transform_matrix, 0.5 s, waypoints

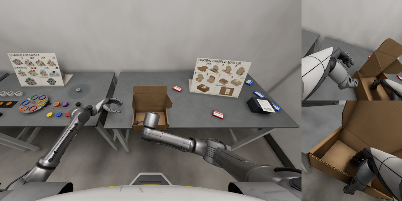R 490 8 25, -12 0 -99, 99 -5 -12, 82, tips 11 1 134, 25 100 136, 6 98 137, -11 101 131. L 554 209 146, 2 -87 -50, -100 -3 0, 48, tips 13 -19 134, 25 -83 135, 7 -83 135, -11 -84 131. Base. Head 0 50. Camera 129 1 723, 64 0 -77, 0 -100 0
right matrix: 0.051 0.992 -0.117 0.490 0.999 -0.051 0.000 0.008 -0.006 -0.116 -0.993 0.025; gripper: 0.082; thumb: 0.011 0.001 0.134; index: 0.025 0.100 0.136; middle: 0.006 0.098 0.137; ring: -0.011 0.101 0.131
left matrix: 0.012 -1.000 0.024 0.554 -0.499 -0.027 -0.866 0.209 0.866 -0.002 -0.500 0.146; gripper: 0.048; thumb: 0.013 -0.019 0.134; index: 0.025 -0.083 0.135; middle: 0.007 -0.083 0.135; ring: -0.011 -0.084 0.131
base: 0.000 0.000 0.000
head: 0.000 0.872

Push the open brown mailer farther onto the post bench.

right matrix: 0.064 0.989 -0.136 0.546 0.998 -0.063 0.009 0.008 0.000 -0.137 -0.991 0.021; gripper: 0.086; thumb: 0.010 0.003 0.134; middle: 0.006 0.107 0.137; ring: -0.011 0.100 0.131
left matrix: 0.013 -1.000 0.024 0.555 -0.499 -0.027 -0.866 0.209 0.867 0.000 -0.499 0.145; gripper: 0.049; thumb: 0.014 -0.018 0.134; ring: -0.011 -0.083 0.131
